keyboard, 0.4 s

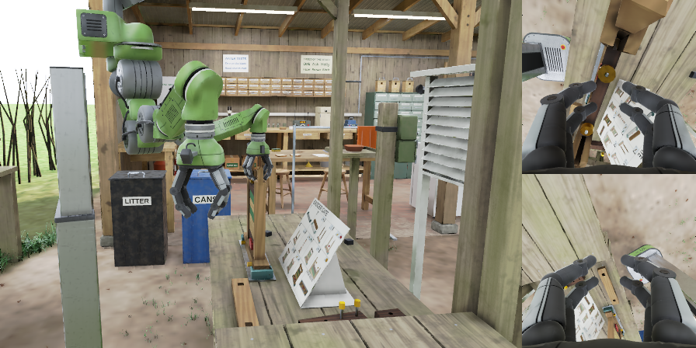R -120 227 837, 1 100 1, -99 1 16, 34, tips 19 -25 147, 18 25 147, -18 24 146, -18 -25 147. L -10 318 1707, 0 100 0, 90 0 44, 36, tips 18 26 146, 18 -26 146, -18 -26 146, -18 26 147. Base. Camera 1364, 0 18 98, 100 -1 0

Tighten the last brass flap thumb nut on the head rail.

L> r4
